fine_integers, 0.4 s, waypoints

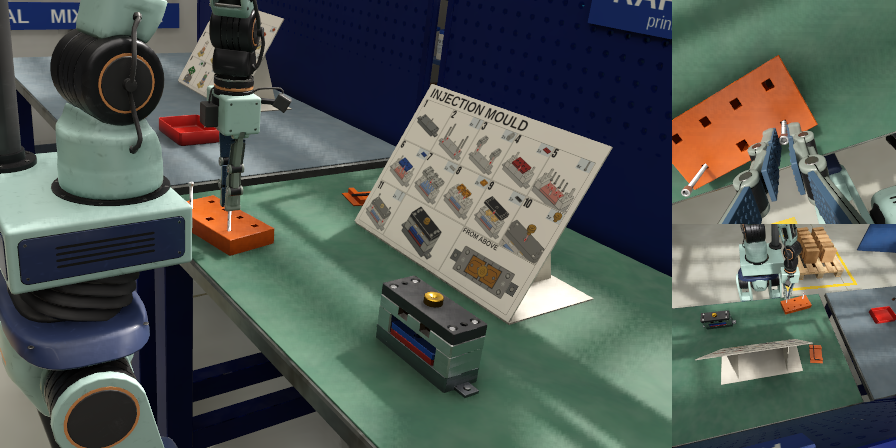R 275 155 92, -1 0 -100, -8 -100 0, 11. Base. Camera -236 -913 548, 52 76 -39, 84 -54 8
27461,15512,9172,-31343,1314,86,1064,0,0,0

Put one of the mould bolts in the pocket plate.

27466,15515,9434,-31346,1310,79,0,7,-12,-1
